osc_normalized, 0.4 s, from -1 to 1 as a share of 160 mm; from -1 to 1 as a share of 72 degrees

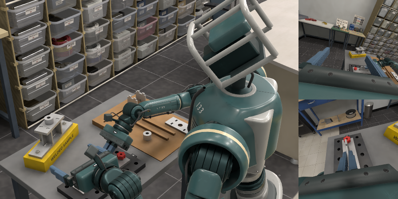R 472 -2 84, 31 75 -58, 92 -38 0, 5. L 395 318 363, 87 -46 -18, -46 -89 3, 110. Base. Camera -78 1122 1124, 27 -80 -54, -95 -31 0

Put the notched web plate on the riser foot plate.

[0.001, 0.001, -0.037, 0.000, 0.000, 0.000, 0.99, 0.000, 0.000, 0.000, 0.000, 0.000, 0.000, -1.00, 0.000, 0.000, 0.000]
